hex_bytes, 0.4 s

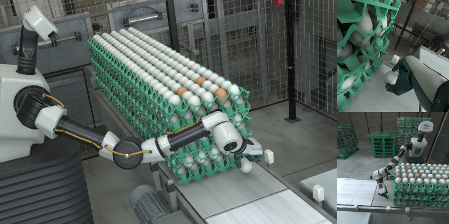R 162 837 1436, -7 94 33, 86 -11 50, 24, tips 15 20 125, 15 75 125, 6 44 67, -10 41 59, -21 41 54. Camera 1516, -5 39 92, 99 13 0

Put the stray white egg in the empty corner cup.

8EA74744679E89E735E64800800800800800800800800800800800800800800800
